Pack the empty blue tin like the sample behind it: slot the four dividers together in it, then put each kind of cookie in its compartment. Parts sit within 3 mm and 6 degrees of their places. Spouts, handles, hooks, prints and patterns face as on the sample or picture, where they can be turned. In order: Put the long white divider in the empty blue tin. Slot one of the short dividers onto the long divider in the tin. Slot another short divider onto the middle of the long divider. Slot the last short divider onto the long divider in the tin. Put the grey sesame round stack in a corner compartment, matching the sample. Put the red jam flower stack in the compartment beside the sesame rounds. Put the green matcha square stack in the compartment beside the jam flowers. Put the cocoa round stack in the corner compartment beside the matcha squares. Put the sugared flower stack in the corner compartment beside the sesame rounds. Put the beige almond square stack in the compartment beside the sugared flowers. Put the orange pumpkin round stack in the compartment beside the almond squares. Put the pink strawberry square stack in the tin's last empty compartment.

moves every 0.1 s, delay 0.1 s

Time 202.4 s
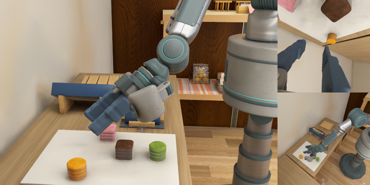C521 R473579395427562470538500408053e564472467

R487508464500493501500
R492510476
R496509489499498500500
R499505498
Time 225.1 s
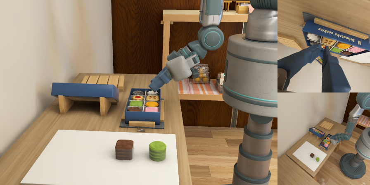C521 R511584485428570505492500400009e564445488

R483498499
R477498498
R479500498
R485503499
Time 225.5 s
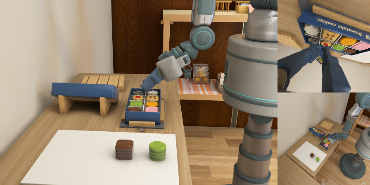C521 R503584485428570505492500400009e562446490

R492506499
R496508499
R498508500
R500507501
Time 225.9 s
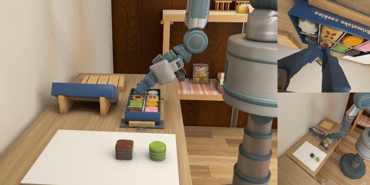C521 R499588484428570505492500400009e559449490

R501504501
hold
R500500501
hold
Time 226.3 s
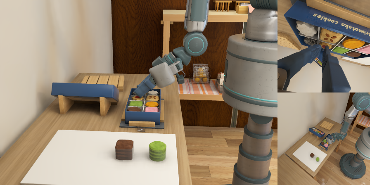C521 R499589484428569505492500400009e558451490

R499500502
R499499502
R499495502
R500490501
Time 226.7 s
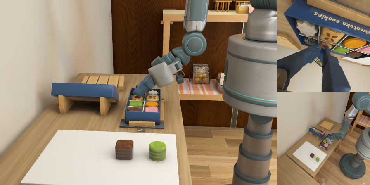C521 R498589485428570505492500400009e557451490

R501487500
R502487500
R502491500
hold
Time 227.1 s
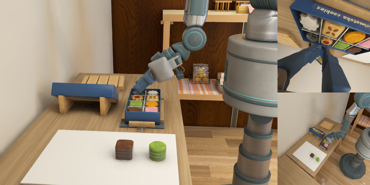C521 R498585485428569505492500400009e559447492

R501499501
hold
hold
hold
R501498507
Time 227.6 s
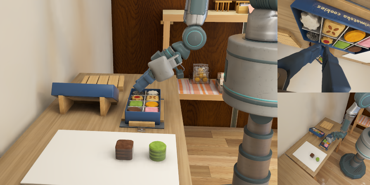C521 R498584485428570505492500400009e560446492

R500498514
R499499521
R499501523
R499504518
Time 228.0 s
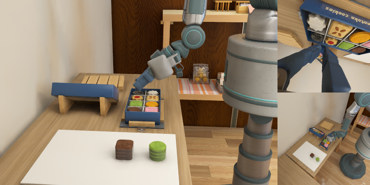C521 R498584490428570505492500400009e558446495

R500508511
R501510506
R501509503501500501500
R501505501
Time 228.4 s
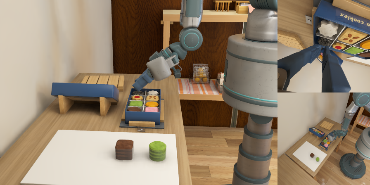C521 R497587495428570505493500400009e554449498

hold
R501500502
R501500503
R502500504
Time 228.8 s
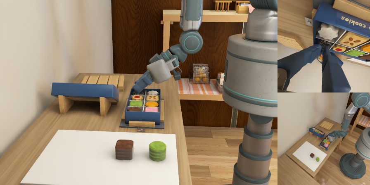C521 R497589495428569506493501400009e553450497

R502499504
R502495503
R501490501
R501487500
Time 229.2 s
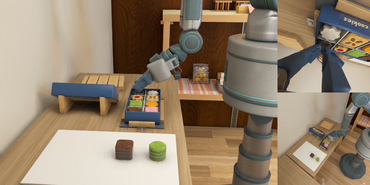C521 R497589497428569506493500400009e553450498

R502487500
hold
R501496501
hold
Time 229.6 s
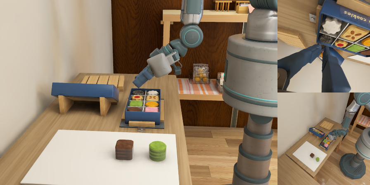C521 R497584496428569506493500400009e556446499

hold
R503496496
R505492489500500499540
R508486479500500499540
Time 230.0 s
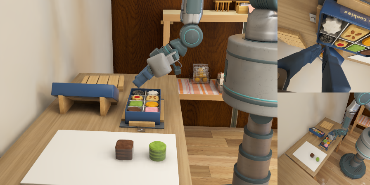C521 R497584496428569506493501400009e556446499

R510480472499500499540
R512477467499500499540
R513476465500500499540
R513477465500500499540
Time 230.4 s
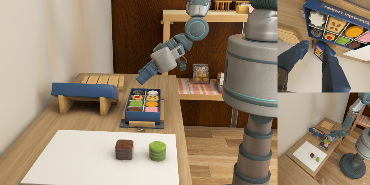C521 R501577485429570505492500400050e565439495

R512479468500500499500
R508484477500499499500
R505490486
R503495494
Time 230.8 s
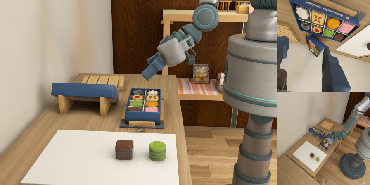C521 R505569471430571506493501400090e575434491

hold
hold
R501498500
hold
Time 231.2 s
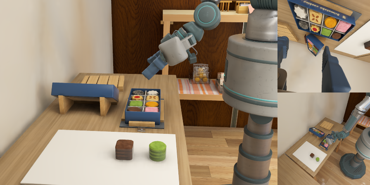C521 R506568470430572505493500400090e576433491

hold
hold
hold
hold
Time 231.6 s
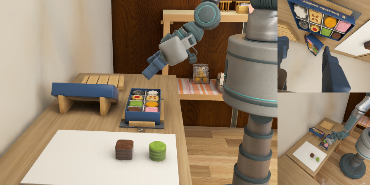C521 R506568469430572505493500400090e576433491

hold
hold
hold
hold
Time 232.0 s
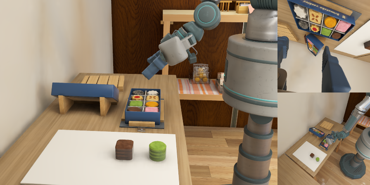C521 R506568469430572505493500400090e576433491

done
